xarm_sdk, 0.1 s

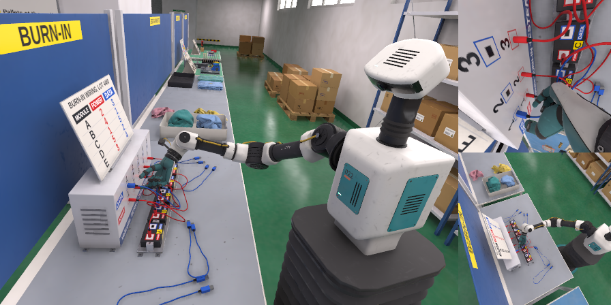R 576 -491 1025, 82 57 0, 1 0 -100, 18, tips 15 24 125, 15 70 125, 7 43 74, -10 41 65, -22 39 59. Base. Camera 582 451 1619, -31 -84 -44, -95 31 8
arm.set_servo_cartesian([576.3, -491.0, 1024.7, -89.8, -0.3, -55.1])
arm.set_gripper_position(160)
arm.move_thumb(15.1, 23.6, 124.5)
arm.move_index(15.1, 70.0, 125.2)
arm.move_middle(6.6, 43.3, 74.0)
arm.move_ring(-10.1, 40.9, 65.0)
arm.move_little(-21.6, 39.1, 59.2)
base.move(0.0, 0.0, 0.0)

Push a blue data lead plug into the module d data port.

arm.set_servo_cartesian([538.9, -509.6, 1027.0, -89.8, -0.4, -55.0])
arm.set_gripper_position(153)
arm.move_thumb(14.9, 23.5, 124.5)
arm.move_index(15.1, 69.7, 125.1)
arm.move_middle(6.6, 43.4, 74.2)
arm.move_ring(-10.1, 40.9, 65.8)
arm.move_little(-21.0, 39.5, 58.4)
base.move(0.3, 0.0, 0.0)
